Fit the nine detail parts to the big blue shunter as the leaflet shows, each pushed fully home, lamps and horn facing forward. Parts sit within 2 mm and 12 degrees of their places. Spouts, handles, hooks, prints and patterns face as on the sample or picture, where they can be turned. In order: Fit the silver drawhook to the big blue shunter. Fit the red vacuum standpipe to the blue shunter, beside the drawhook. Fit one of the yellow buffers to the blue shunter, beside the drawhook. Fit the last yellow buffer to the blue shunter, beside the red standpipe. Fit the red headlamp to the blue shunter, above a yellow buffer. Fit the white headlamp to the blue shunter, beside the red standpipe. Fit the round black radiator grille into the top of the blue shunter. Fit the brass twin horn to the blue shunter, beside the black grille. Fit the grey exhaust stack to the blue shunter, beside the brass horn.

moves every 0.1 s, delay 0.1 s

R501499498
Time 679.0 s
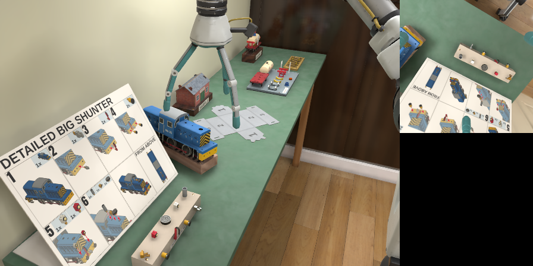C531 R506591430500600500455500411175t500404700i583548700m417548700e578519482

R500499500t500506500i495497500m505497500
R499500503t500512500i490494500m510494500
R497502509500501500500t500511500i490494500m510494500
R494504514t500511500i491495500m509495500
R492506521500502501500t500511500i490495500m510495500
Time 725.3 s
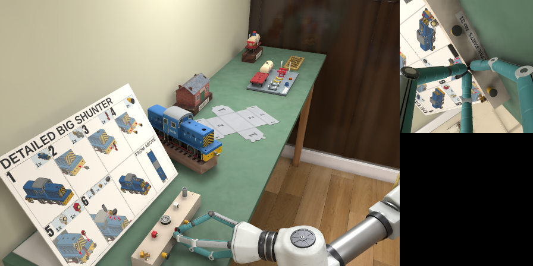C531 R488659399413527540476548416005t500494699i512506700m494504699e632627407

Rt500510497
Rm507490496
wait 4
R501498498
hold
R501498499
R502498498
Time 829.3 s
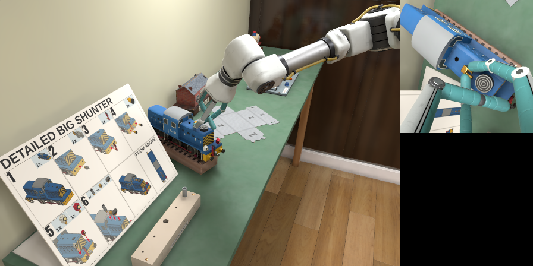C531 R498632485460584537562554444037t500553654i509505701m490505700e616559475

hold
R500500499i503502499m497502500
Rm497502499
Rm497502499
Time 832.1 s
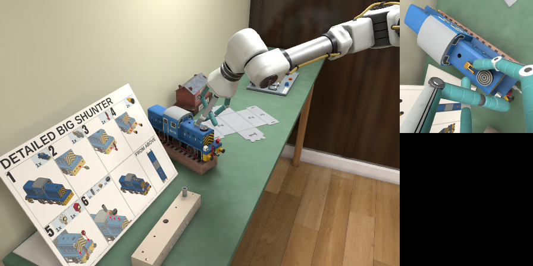C531 R499628484460584537562554444047t500553654i515509699m485508700e617557476

R499496499495509499500t500444541i497498500m503499500
R499494499491515498500
R498494498489519497500t500464515
R498493498488521496500
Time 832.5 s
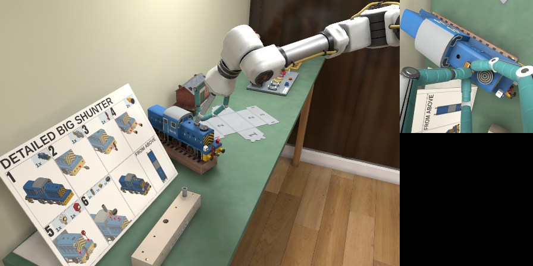C531 R499627484465587535557550435007t500499695i512507699m488507700e615557476

R499493499488522496500
R499493499488523496500
R499493499488523496500
R499493499487523496500
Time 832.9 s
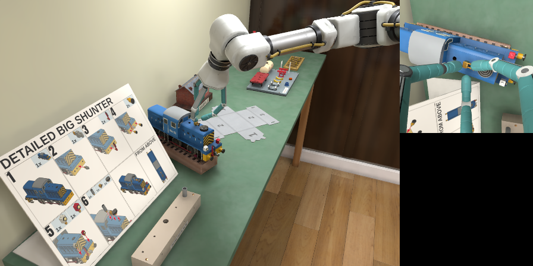C531 R499626484477592530541538417016t500486699i512507699m488507700e608557474

R499494500487523496500
R498493501487523496500
R498493501488522496500
R497494502488522496500
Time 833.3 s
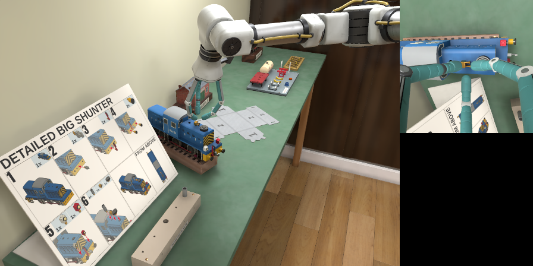C531 R499625484487597521519523405016t500486699i512507699m488507700e601556473

R497495502488522496500
R497496504487523496500
R497497504488523496500e479495493
R497497504489523496500
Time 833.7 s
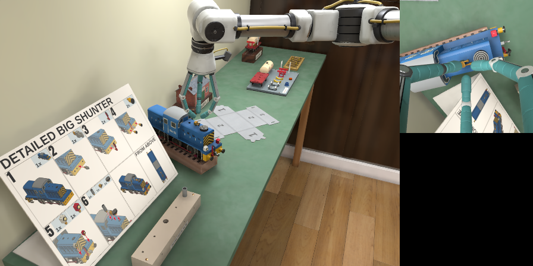C531 R499624484496599510496509401016t500486699i512507699m488507700e595556471

R497497503491523497500
R499498502494524498500
R499498501497525500500
R500498500499526500500
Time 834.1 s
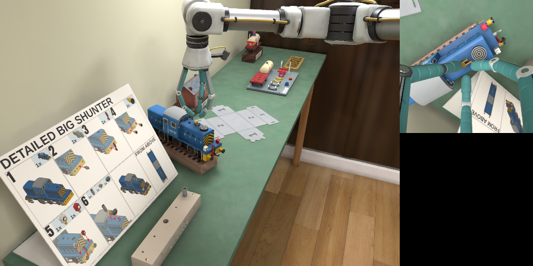C531 R498624485500600500471500404016t500486699i512507699m488507700e589554469

R500498499500526500500
R500498499501526500500
R499498500501526500500
R499498500501526500500
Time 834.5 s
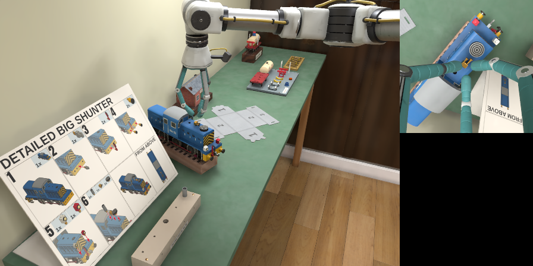C531 R498623485500600500445500417016t500486699i512507699m488507700e589555468

R499498500500526500500
R499499500500526500500
R499499500500526500500
R500499500500526500500e497500499
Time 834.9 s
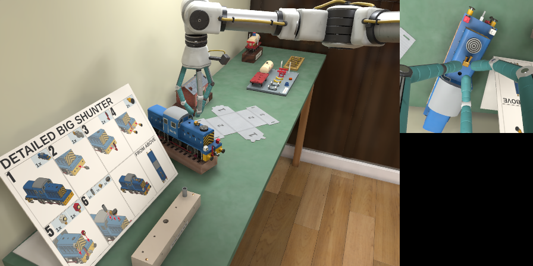C531 R497623486500600500423500436016t500486699i512507699m488507700e588556468

R500499499500526500500
R500500500500525500500
R499503500500523500500
R499509500500516500500
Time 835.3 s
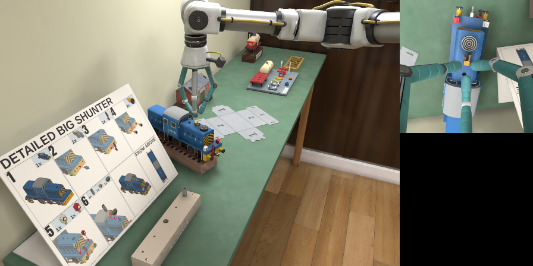C531 R497624486500600500409500460016t500486699i512507699m488507700e587556467

R500514499
R501512499
R501507498501501500500
hold
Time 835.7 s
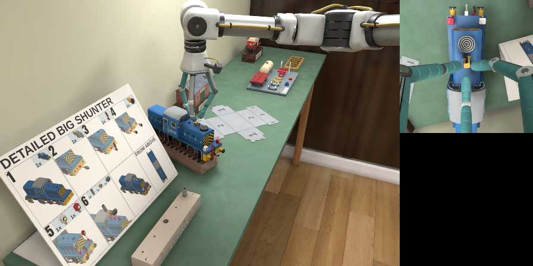C531 R497628487500600499405500470016t500486699i512507699m488507700e587558467

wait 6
R501498498
hold
hold
R501499498t500502500i498499500m503498499
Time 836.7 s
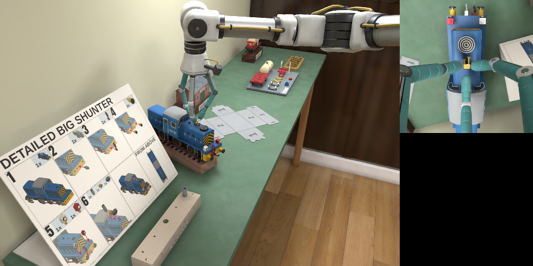C531 R497628486500600500405500470016t500486699i512507699m488507700e587559467

R501500498t500504500i496497500m505497499
R501501498t500504500i496497500m505497500
R501501499t500504500i496497500m504498500
R501502499t500504500i496498500m504498500
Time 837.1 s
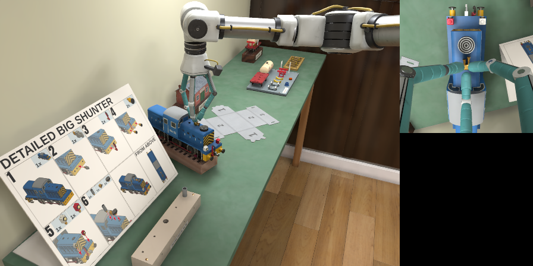C531 R497629486500600500405500470006t500490699i508504699m493504699e587559467

R501503499t500504500i495498500m504498500
R500504498t500504500i496498500m504498500
R500504498t500505500
R501505498t500504498i493496497m507496497
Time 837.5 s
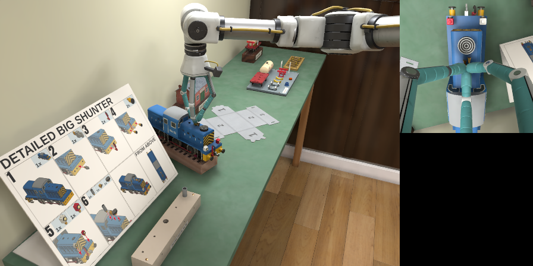C531 R497629486500600500405500470000t500494700i506503700m495503700e587559466

R501507499t500505498i492496497m507495497
R501508499t500510496i486492494m513492494
R501508499t500515494i480489491m519489491
R501509499
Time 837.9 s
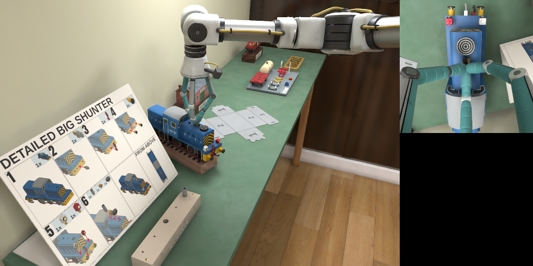C531 R497631486500600500405500470000t500494699i504502699m496502700e587560466

R501509498
R501509498
hold
hold
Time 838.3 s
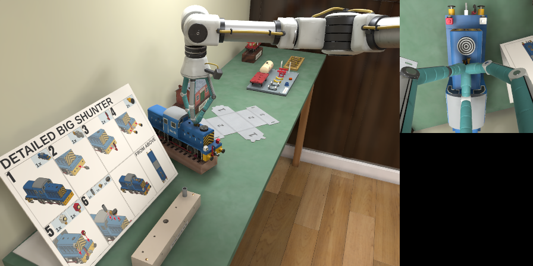C531 R497631486500600501405500470000t500494699i504501698m496502699e587560466

R501504498t500513495i484492494m517491492
R501499498t500503497i495498497m506497496
R501493498t500493499i507505500m494504499
R501485498499499500500t500489500i511507501m490507500
R501474494500494500500t500491502m491506501
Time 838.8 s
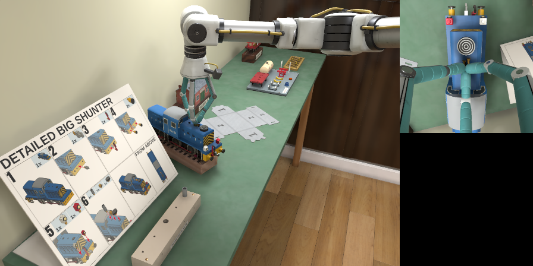C531 R497631486500600500405500470005t500490698i507504698m493504698e587560466

R500469487500488500500t500496501i505503501
R498477477500481500500e500489503
R496490468500478500500
R496502462500476500500
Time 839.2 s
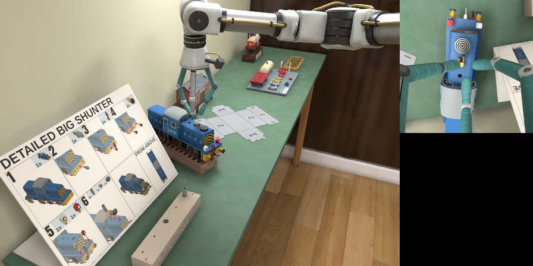C531 R496623482500600500409500458021t500483699i514508699m485508699e587557467

R495507458500476500500
R495510457500475500500
R495510457500475500500
R495511458500475500500
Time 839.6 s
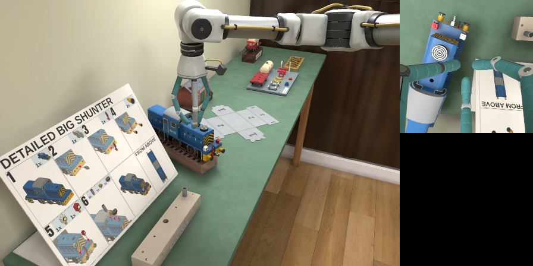C531 R495625470500600500424500435021t500483699i514508699m485508699e587558467

R495511458500475500500
R495511458500475500500
R495510458500475500500
R495510458499475500500
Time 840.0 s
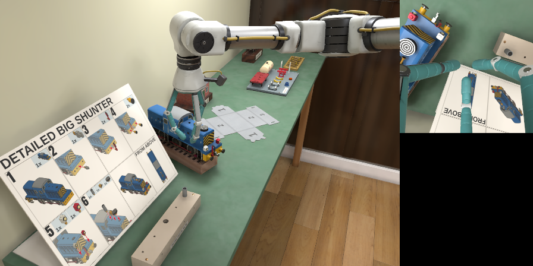C531 R493629457500600500444500417021t500483699i514508699m485508699e585561465

R495511458499475500500
R495513459500475500500
R495516460500475500500
R496521464500475500500
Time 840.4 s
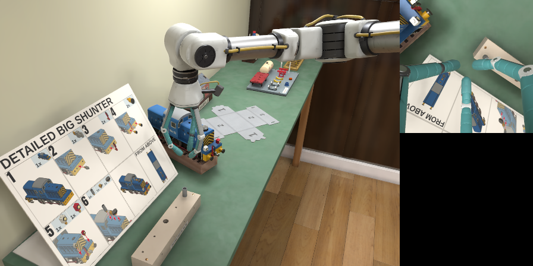C531 R491633445500600500469500405021t500483699i514508699m485508699e582563462

R497527470500476500500
R498532478500476500500e495510492
R499536485500477500500e497510493
R500534492500482500500
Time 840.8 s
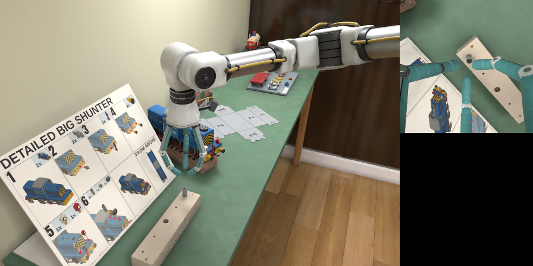C531 R490642435500600500496500400021t500483699i514508699m485508699e579567459

R500530496500488501500
R500524498500494501500
R501520499
R501513498
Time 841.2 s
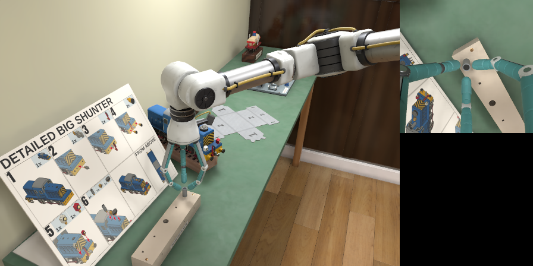C531 R490652434500600500509500400021t500483699i514508699m485508699e579570457

hold
R500501499
hold
hold
hold
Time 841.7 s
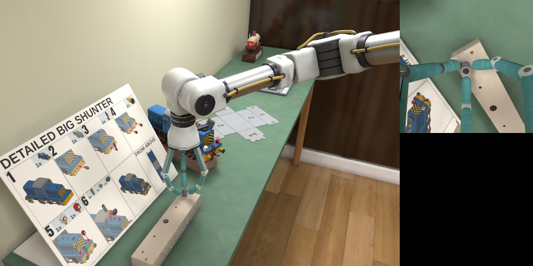C531 R490654434500600500509500400021t500483699i514508699m485508699e579571457

hold
Rt500505500i496498500m504498500
hold
Rt500505500i496498500m504498500
Rt500501500i499500500m501500500
Rt500505498i494496498m506496498
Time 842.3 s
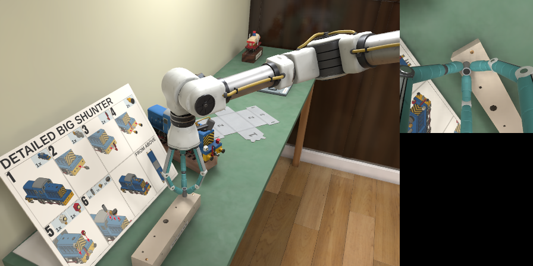C531 R490654434500600500509500400012t500488700i511506699m489506699e579571457

Rt500507497i491494496m509494496
Rt500506498i492495497m508495497
Rt500507498i491495497m509495497
R501497499t500508497i489494496m510494496
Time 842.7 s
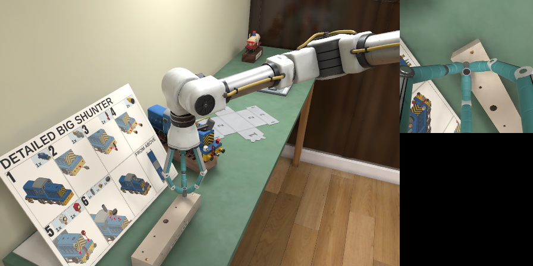C531 R490654434500600500509500400009t500489699i510506699m491506699e579571457

R501494499
R500488499
R500483499500501500500t500507498i490493496m511494496
R500473500500502500500
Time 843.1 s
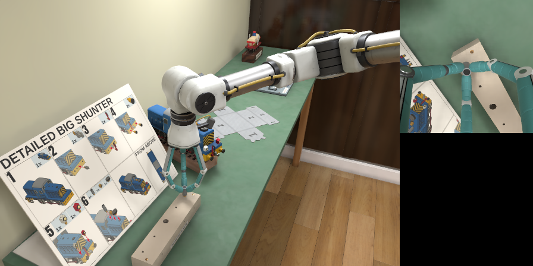C531 R490653434500600500509500400009t500490698i509506699m491506699e579571457

R501460502500504500500
R501450512500506500500
R502447527500508499500t500508497i489493495
R502451544500508499500
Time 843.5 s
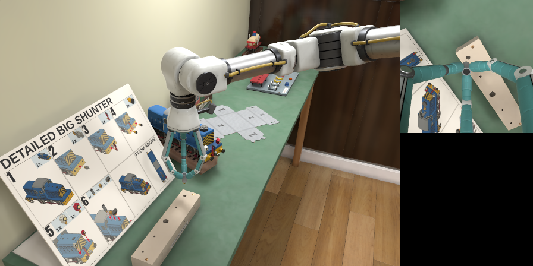C531 R490641436499600500505500400009t500490699i510505699m491506699e579567459

R503460557500509499500t500509497i488493495m511493495
R503466563500508500500m512493495
R504470567500509500500i487493495e507480511
R503471567500508500500m513493495e505479509
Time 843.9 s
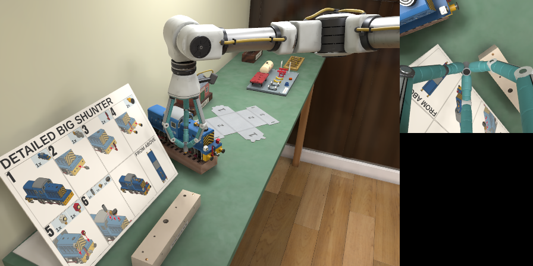C531 R491628454500600500495500400008t500490698i509505699m491505699e582560463

R503471568501509500500t500510497e503478507
R503472568501509500500i487492494m513492494
R504473568501509500500
R504486559501508500500
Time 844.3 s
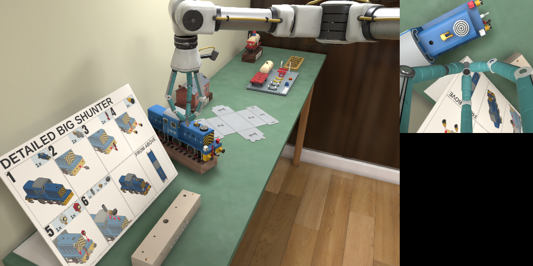C531 R491620476500600500486500401008t500490699i509506699m491505699e583553466

R503507542501507500500
R502523524
R501529510
R501523503
